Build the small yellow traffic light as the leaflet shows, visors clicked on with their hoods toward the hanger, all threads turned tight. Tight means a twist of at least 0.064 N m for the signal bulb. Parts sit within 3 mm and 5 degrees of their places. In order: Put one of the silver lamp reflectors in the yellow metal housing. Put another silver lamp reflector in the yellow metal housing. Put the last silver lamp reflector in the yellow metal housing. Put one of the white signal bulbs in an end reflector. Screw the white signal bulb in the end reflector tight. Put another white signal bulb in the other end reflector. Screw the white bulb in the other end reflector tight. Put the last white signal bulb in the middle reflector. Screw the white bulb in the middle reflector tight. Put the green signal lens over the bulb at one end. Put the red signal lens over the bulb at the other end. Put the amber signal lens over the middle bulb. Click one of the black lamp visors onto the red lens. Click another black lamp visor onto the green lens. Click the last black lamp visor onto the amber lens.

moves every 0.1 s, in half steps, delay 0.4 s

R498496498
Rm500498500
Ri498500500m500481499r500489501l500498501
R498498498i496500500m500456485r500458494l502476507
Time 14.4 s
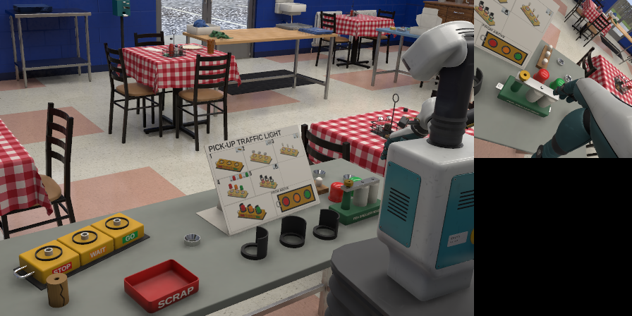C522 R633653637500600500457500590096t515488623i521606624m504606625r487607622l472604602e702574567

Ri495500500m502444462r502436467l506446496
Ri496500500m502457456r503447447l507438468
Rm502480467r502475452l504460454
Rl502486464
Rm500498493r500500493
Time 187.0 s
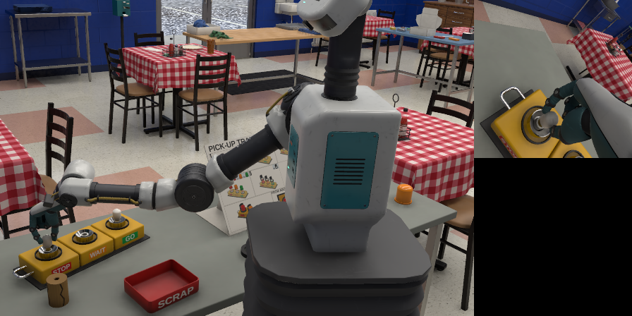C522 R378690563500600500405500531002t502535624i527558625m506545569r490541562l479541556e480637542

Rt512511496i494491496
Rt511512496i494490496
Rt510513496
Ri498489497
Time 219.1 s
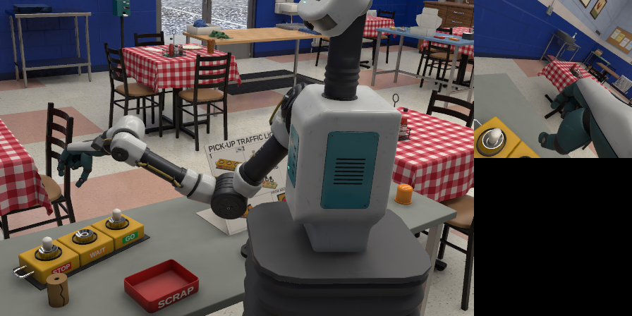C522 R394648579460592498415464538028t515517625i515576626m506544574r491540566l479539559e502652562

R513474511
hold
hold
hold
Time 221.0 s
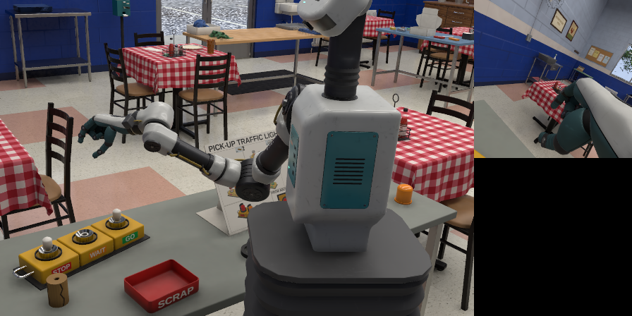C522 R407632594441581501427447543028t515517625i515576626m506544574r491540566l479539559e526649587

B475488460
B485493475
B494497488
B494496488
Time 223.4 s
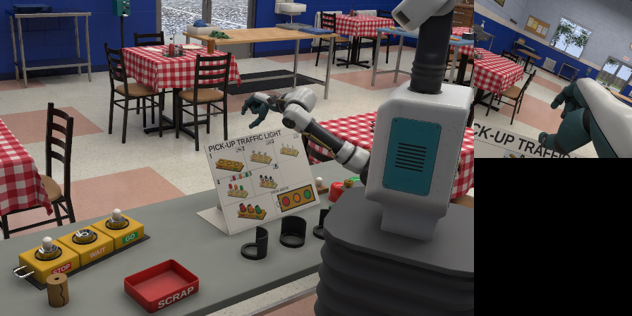C522 R514631669448581528455446572028t515517625i515576626m506544574r491540566l479539559e611649608

R523490548507512489500
R537482576512518483500
R547476593514522480500
R558470602516528478500
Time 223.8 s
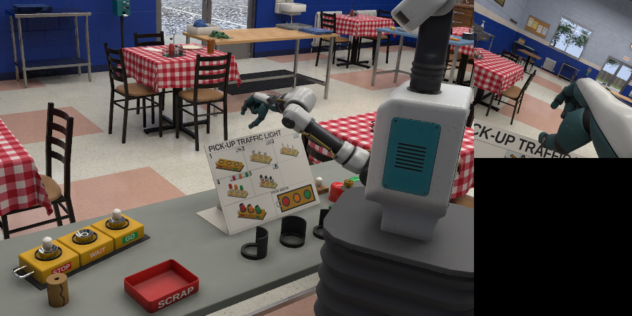C522 R514631669448581528455446572028t515517625i515576626m506544574r491540566l479539559e611649609

R566466603516530478500
R573460598516530478500
R579456596514530480500
R584452589512530481500
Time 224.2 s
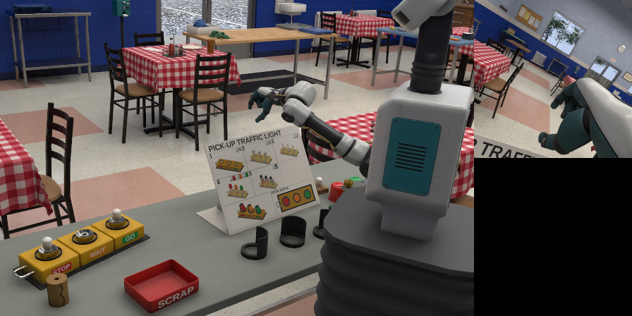C522 R523628686462583540459446573028t515517625i515576626m506544574r491540566l479539559e612641616

R590450585512530481500
R591446576510530483500
R595446572510532483500
R598444566508530485500
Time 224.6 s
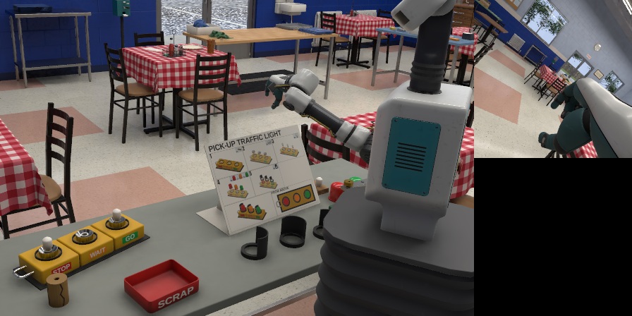C522 R537622704482583553465445575028t515517625i515576626m506544574r491540566l479539559e613635622

R597456558506528485500
R577504544496516486500
R545564527485502490500
R517606510475492495500
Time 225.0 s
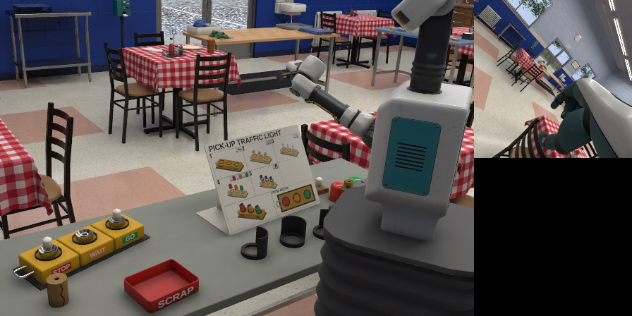C522 R556612721504580560474443578028t515517625i515576626m506544574r491540566l479539559e615626628

R504624496472486499500
R498630486472484501500
R504628479472486503500
R511628475470488505500
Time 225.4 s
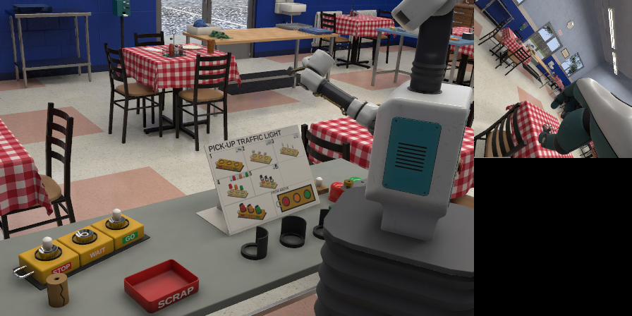C522 R573616731518582554477450583028t515517625i515576626m506544574r491540566l479539559e622621630

R519628470468488506500
R526624465468492506500
R532622460471494507500
R536614458471496509500
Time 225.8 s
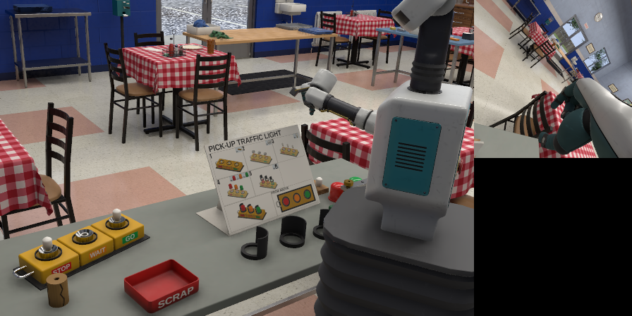C522 R573643728512591539469467589028t515517625i515576626m506544574r491540566l479539559e628624628

R540604457473498509500
R538588462475500507500
R534570466481502506500
R523546473486502504500
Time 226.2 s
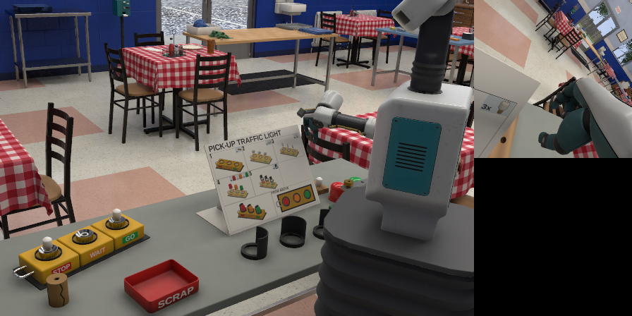C522 R578669721506598519465484593028t515517625i515576626m506544574r491540566l479539559e636625625

R518528482490502503500
R509512489
hold
R500498496
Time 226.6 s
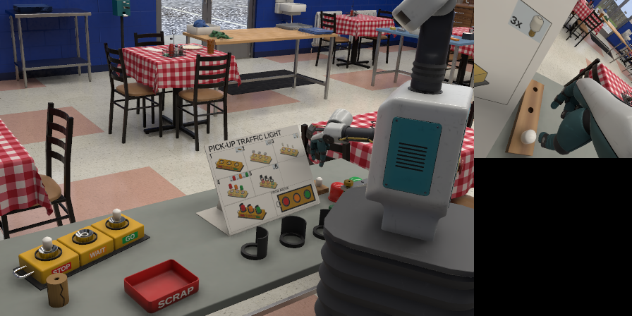C522 R584686714501600504466496594028t515517625i515576626m506544574r491540566l479539559e640626623

hold
hold
hold
R500510496
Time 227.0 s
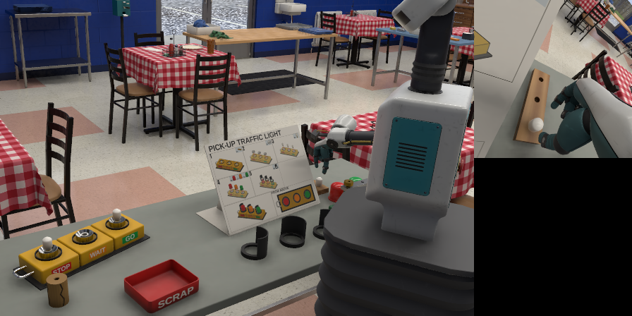C522 R587690711500600500467500594028t515517625i515576626m506544574r491540566l479539559e641625623

R500526496
R500540496
R500544498
R500542496
R498532496
R498516496
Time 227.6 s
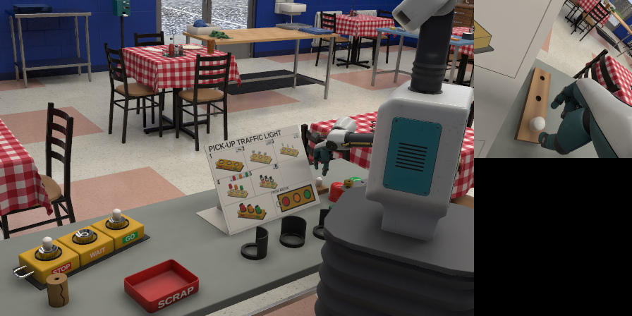C522 R587693711500600500467500594028t515517625i515576626m506544574r491540566l479539559e640628622

hold
hold
hold
hold
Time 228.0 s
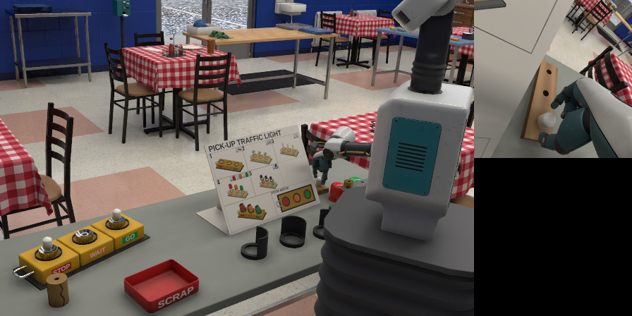C522 R587702711500600500467500594028t515517625i515576626m506544574r491540566l479539559e634635619

hold
R502494498
hold
R500494496
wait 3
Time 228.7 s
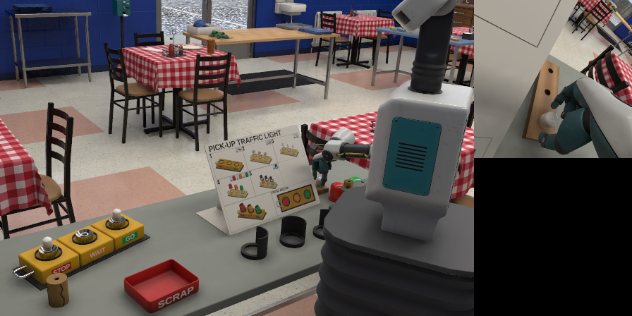C522 R587702711500600500467500594028t515517625i515576626m506544574r491540566l479539559e634635619

R500496498t500513500i500487500
hold
Rt500513499i500486499
Ri501493499
Rt501502499
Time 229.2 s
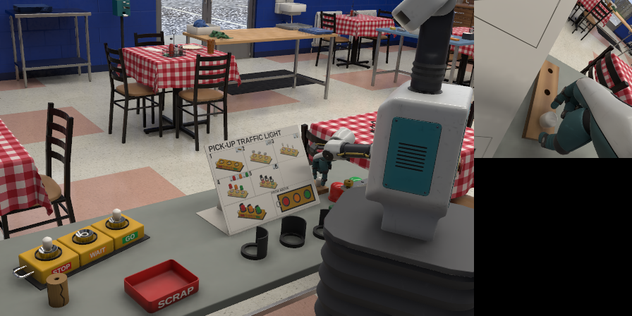C522 R587702711500600500467500594028t515518625i515576626m506544574r491540566l479539559e634635619

Rt501506498i502491498m500500498r500500499l500500499
Rt501511497i502487496m500500497r500500497l501500497
Rt501512497m500500497
R500482496t501513497i501488496m500500497r500500497l501501497
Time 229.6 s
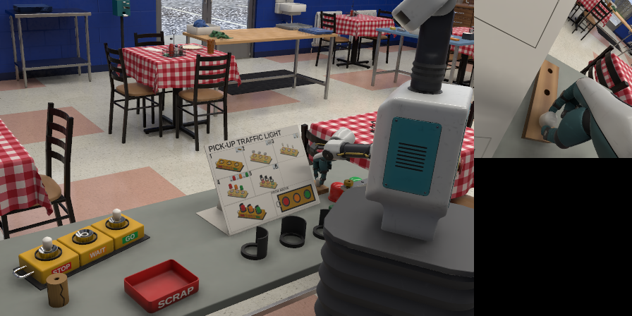C522 R587702711500600500467500594011t515529625i515565626m506544574r491540566l479539559e634635619

R500458496m500500497r499500497l501501497
R494426505504500500500m500500497
R484402516510502501500t501512497m500500497r500500497l500500498
R471388527516506502500m500500497r500501497l500500498
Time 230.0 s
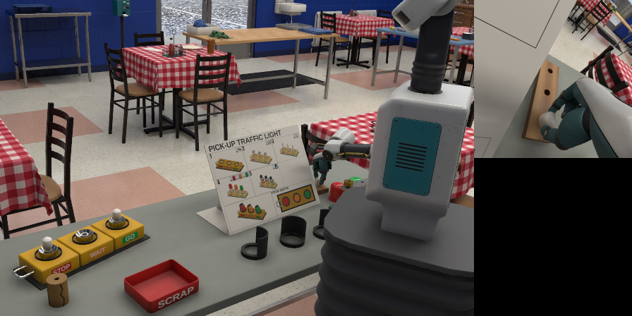C522 R587702711500600500467500594010t515528624i516563625m507544572r491540563l479539557e634635619

R462382536523508504500
R458382539527510503500m500500497r500501497l500501498
R460380539531510505500
R464378534531512507500
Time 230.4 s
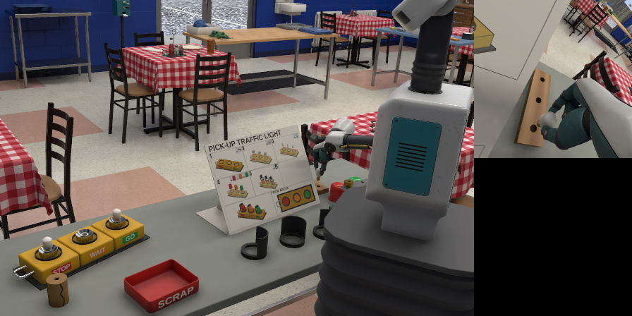C522 R585687714500600505468495595010t515528625i515563625m507544568r490540560l479540554e640626623

R469374532531512509500m500501498r499501499l500501499
R473372527531512509500
R478370523531514511500
R482372516532514513500
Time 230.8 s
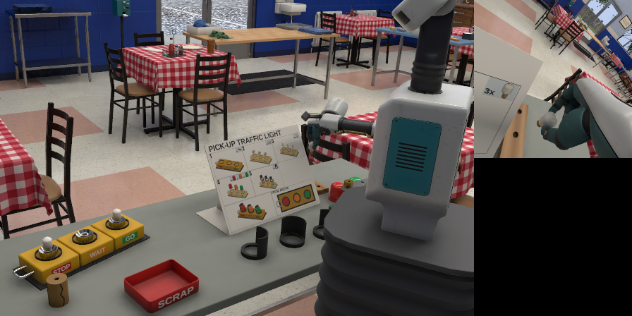C522 R577664723498597524475477594010t515528625i515563625m507544565r490541557l479541552e637622627

R485370512532514513500
R489368507532514515500
R492366501532514515500
R476398485526506515500
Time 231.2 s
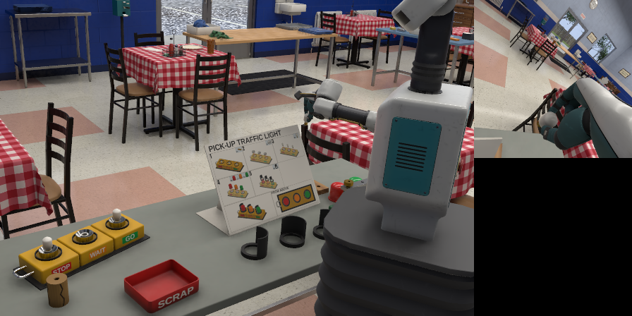C522 R572638730495590544486456588011t515528625i515563625m507545563r490542556l478542551e633619629

R448454464514496517500
R423508444502484516500
R414544435491478513500
R414558431487476510500
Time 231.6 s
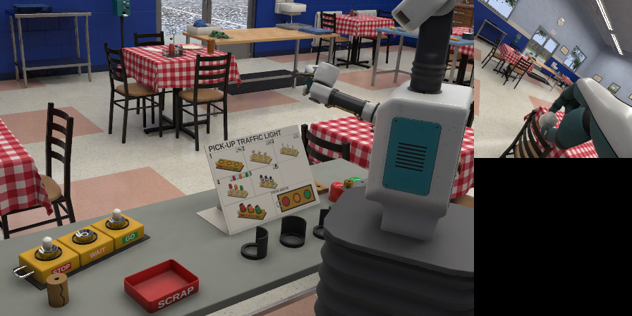C522 R569615732492579561497439579011t515528625i515563625m507545563r490542556l478542551e631617631

R415560425485476510500
R414556419485474512500
R418550417485474512500
R426544418485474512500
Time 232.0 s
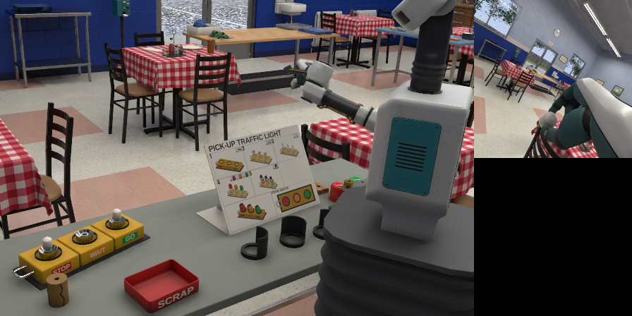C522 R556613723479575563498436576011t515528625i515563625m507545563r490542556l478542551e626623629

R433536419487478511500
R446526430489482511500
R457518442491486509500
R474510463495490507500
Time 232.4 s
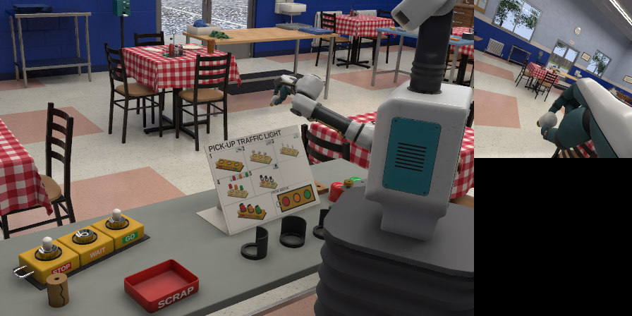C522 R536626706462579548488444582011t515528625i515563625m507545563r490542556l478542551e619636621

R488502481496494502500
hold
hold
hold
